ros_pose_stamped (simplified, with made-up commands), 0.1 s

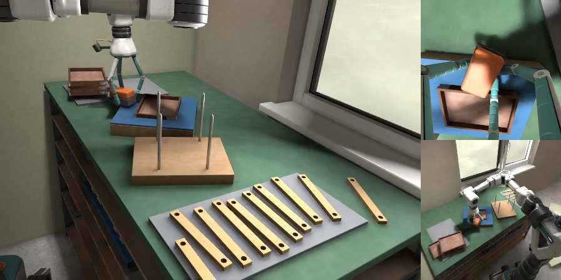R 363 -441 861, -4 -6 -100, 81 -58 0, 36, tips 0 -46 198, 13 10 196, -5 11 196. Base. Camera -809 -496 1290, 88 -18 -44, -16 -98 8
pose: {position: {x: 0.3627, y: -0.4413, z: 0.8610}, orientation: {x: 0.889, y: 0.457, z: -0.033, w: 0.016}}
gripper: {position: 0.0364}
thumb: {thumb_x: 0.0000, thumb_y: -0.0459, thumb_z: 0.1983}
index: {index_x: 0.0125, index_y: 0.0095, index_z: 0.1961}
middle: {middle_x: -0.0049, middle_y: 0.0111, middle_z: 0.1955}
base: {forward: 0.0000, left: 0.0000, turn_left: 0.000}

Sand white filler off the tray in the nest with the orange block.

pose: {position: {x: 0.3706, y: -0.4435, z: 0.8608}, orientation: {x: 0.896, y: 0.443, z: -0.037, w: 0.014}}
gripper: {position: 0.0216}
thumb: {thumb_x: 0.0000, thumb_y: -0.0034, thumb_z: 0.1876}
index: {index_x: 0.0107, index_y: -0.0133, index_z: 0.1907}
middle: {middle_x: -0.0092, middle_y: -0.0166, middle_z: 0.1907}
base: {forward: -0.0001, left: -0.0001, turn_left: 0.000}
